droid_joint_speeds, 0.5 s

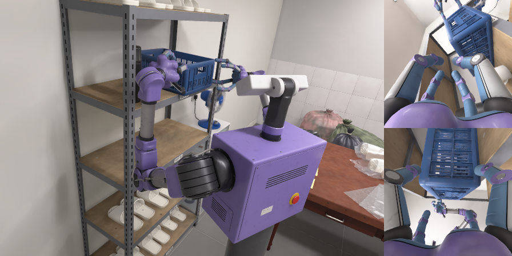R joints 62 33 62 -104 106 -44, 742 -329 1422, 34 94 4, -63 26 -73, 166, tips 0 -93 179, 93 0 179, 0 93 179, -93 0 179. L joints 51 3 129 81 -104 46, 568 72 1520, 69 -72 5, -12 -18 -98, 37, tips 0 29 179, 28 0 179, 0 -27 179, -28 0 179. Camera -463 641 1764, 75 -51 -42, -52 -85 10

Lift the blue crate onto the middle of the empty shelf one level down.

[0.00, 0.00, 0.00, 0.00, 0.00, 0.00, 0.15, 0.000, 0.000, 0.000, 0.000, 0.000, 0.000, 0.000, 0.000, 0.000, 0.000, 0.000, 0.000, 0.11, -0.41, -0.45, -0.20, -0.44, 0.72, 0.91, 0.000, -0.015, 0.000, -0.017, 0.000, 0.001, 0.000, 0.017, 0.001, 0.017, 0.000, 0.001]
